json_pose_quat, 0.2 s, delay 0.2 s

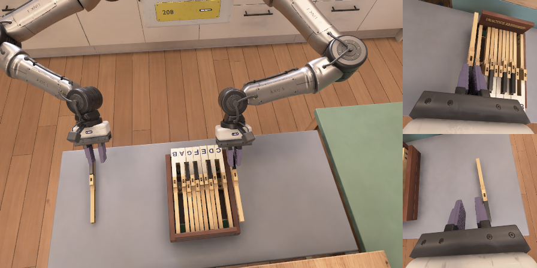R 509 -315 93, 73 3 -68, 4 -100 0, 23. L 571 83 118, 74 -1 -68, -2 -100 0, 10. Camera 867 -72 871, -46 8 -88, 12 99 3
{"right": {"position": [0.509, -0.315, 0.093], "rotation": [0.009, -0.916, -0.018, -0.400], "gripper": 0.023}, "left": {"position": [0.571, 0.083, 0.118], "rotation": [0.004, 0.916, -0.007, 0.401], "gripper": 0.010}}

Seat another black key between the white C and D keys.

{"right": {"position": [0.504, -0.353, 0.076], "rotation": [0.011, -0.916, -0.021, -0.399]}, "left": {"position": [0.577, 0.043, 0.113], "rotation": [0.004, 0.916, -0.007, 0.402], "gripper": 0.000}}
